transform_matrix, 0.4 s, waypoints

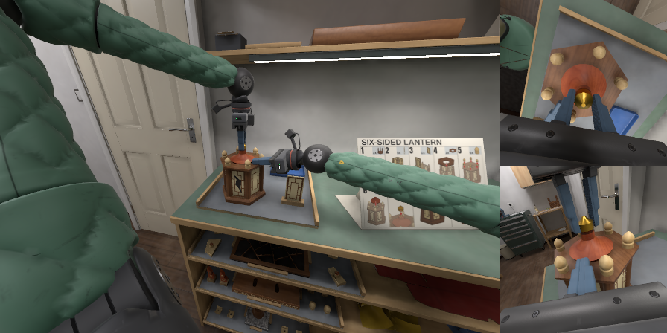R 529 445 176, -30 92 -23, 95 31 0, 0. L 524 514 222, 0 0 -100, 77 64 0, 29. Base. Camera 122 70 420, 64 64 -43, 71 -71 0
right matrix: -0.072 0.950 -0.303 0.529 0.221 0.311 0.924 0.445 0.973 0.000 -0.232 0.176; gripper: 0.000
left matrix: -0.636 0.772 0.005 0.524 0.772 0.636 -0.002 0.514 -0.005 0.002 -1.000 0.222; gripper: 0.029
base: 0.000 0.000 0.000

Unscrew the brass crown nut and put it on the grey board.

right matrix: -0.078 0.950 -0.303 0.528 0.247 0.313 0.917 0.446 0.966 -0.004 -0.259 0.167
left matrix: -0.846 0.534 0.004 0.524 0.534 0.846 -0.003 0.513 -0.005 0.000 -1.000 0.222; gripper: 0.019
